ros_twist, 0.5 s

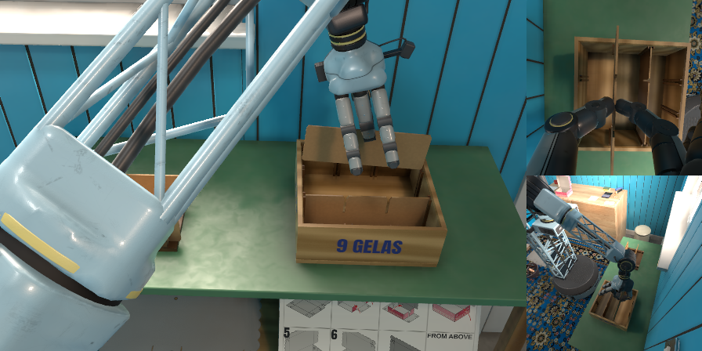R 770 -408 186, -4 -29 -96, -100 6 2, 0, tips 0 -11 175, 30 119 162, 0 10 176, -30 122 160. Camera -69 -206 773, 77 -1 -64, -1 -100 0

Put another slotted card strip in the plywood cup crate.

twist: {linear: {x: -0.001, y: -0.006, z: -0.043}, angular: {x: -0.05, y: 0.00, z: 0.00}}
gripper: {position: 0.000}
thumb: {thumb_x: 0.000, thumb_y: 0.000, thumb_z: 0.000}
index: {index_x: 0.000, index_y: 0.000, index_z: 0.000}
middle: {middle_x: 0.000, middle_y: 0.000, middle_z: 0.000}
ring: {ring_x: 0.000, ring_y: 0.000, ring_z: 0.000}
